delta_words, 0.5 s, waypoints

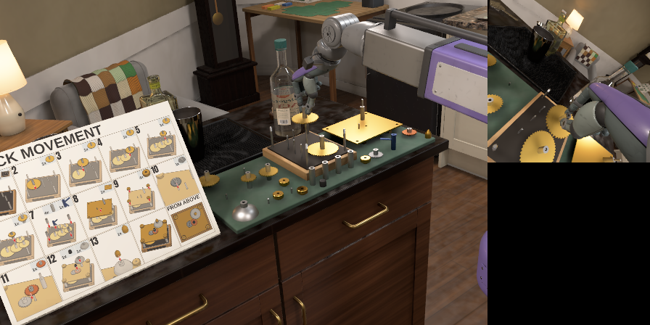R 101 454 1163, -1 100 -1, -58 0 81, 0, tips 15 42 123, 16 63 122, 7 33 72, -8 29 65, -17 31 57. Base. Camera 599, -5 45 89, 99 12 0

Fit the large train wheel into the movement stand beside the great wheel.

R down 31 open 1t501510495i500493499m500500499r500500498l501500501
